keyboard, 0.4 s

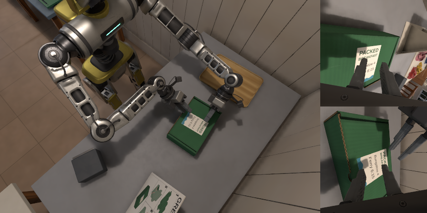R 123 794 307, 68 65 -34, 59 -76 -29, 32. L 221 796 267, -41 71 -57, -43 -71 -57, 26. Base. Camera 926, 0 92 38, 100 0 0

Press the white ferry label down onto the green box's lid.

R> a61 r43 s22 z34 L> d3 r43 w65 z40
